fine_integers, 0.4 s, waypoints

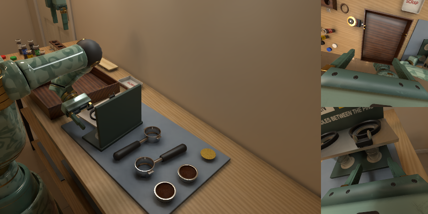R 371 -177 59, 17 -88 -45, -98 -19 -1, 72. L 466 235 337, -1 1 -100, 0 -100 -1, 110. Base. Camera 45 -960 694, 55 61 -56, 76 -65 4
37105,-17692,5909,17105,-14237,10620,7198,46581,23508,33708,-31338,7,93,11000,0,0,0

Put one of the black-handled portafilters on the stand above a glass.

36444,-13569,9188,18896,-15995,8519,5198,46581,23499,33711,-31335,8,91,11000,-2,-1,-1
